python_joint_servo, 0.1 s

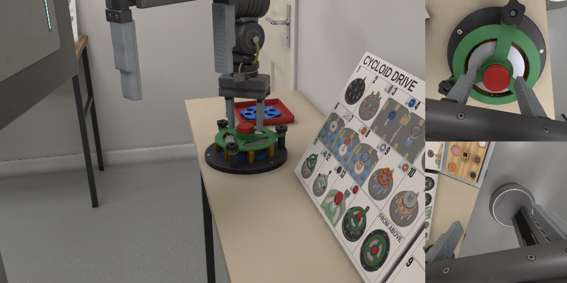R joints 145 28 -122 130 -57 35 -131, 395 -203 378, 0 0 -100, -66 -76 0, 110. L joints 98 61 -124 114 -63 -7 -146, 420 422 82, 0 0 -100, -96 28 0, 60. Torso joints 796. Base. Camera 491 -701 511, -12 91 -38, 99 11 -5
right.servo_j([2.533, 0.489, -2.137, 2.264, -0.998, 0.607, -2.290])
right.gripper.move(0.110)
left.servo_j([1.711, 1.056, -2.162, 1.985, -1.107, -0.118, -2.546])
left.gripper.move(0.060)
torso.move(0.796)
base.move(0.000, 0.000, 0.000)

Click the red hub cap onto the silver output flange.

right.servo_j([2.534, 0.491, -2.136, 2.266, -0.998, 0.607, -2.289])
left.servo_j([1.751, 1.067, -2.148, 2.014, -1.149, -0.095, -2.516])
